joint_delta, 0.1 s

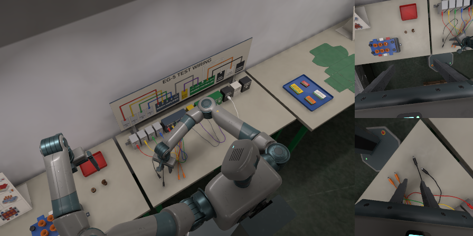R joints 88 -7 -104 98 86 -78 -19, 444 167 92, 0 -1 -100, 83 55 0, 43. L joints 0 125 18 91 126 -104 11, 428 552 542, 0 0 -100, 0 -100 0, 128. Torso joints 786. Base. Camera -138 386 1513, 50 -28 -82, -53 -85 -4

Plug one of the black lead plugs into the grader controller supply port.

R482437489465487508307500 L500501501500501500501500 B500500500
